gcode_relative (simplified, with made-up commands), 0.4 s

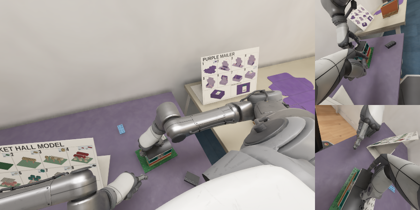R 381 -185 124, 3 -18 -98, 12 98 -18, 47, tips 12 8 134, 16 94 135, 7 47 80, -10 43 71. L 272 -33 128, -8 -6 -99, -50 87 -1, 0, tips 27 -85 102, 31 -119 131, 5 -43 71, -11 -40 63. Base. Camera 120 -43 778, 55 -36 -75, -54 -84 0

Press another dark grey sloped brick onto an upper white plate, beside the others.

T1 G91 G1 X-0.1 Y2.5 Z0.4 A0.0 B0.0 C0.0 S46.2
